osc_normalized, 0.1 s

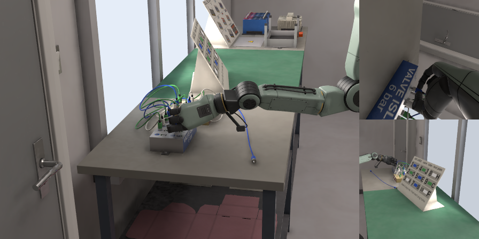R 677 130 78, 80 -49 -35, 51 86 -3, 0, tips 23 43 128, 27 68 131, 8 54 75, -14 52 67. Base. Camera 274 1637 673, 23 -91 -35, -97 -23 -4

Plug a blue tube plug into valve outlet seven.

[-0.007, -0.003, -0.022, 0.000, 0.000, 0.000, 1.00, 0.000, 0.000, 0.000, 0.000, 0.000, 0.000, 0.000, 0.000, 0.000, 0.000, 0.000, 0.000, 0.000, 0.000, 0.000]
